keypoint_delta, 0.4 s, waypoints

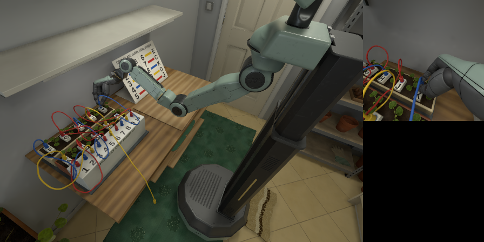R -397 664 756, -18 85 -49, -92 3 39, 0, tips 20 44 149, 22 71 150, 8 54 76, -13 52 67. Base. Camera 1613, 6 72 69, 100 -9 0

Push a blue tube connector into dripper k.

R499506500t502514495i502487496m500500500r500500500 B500500500
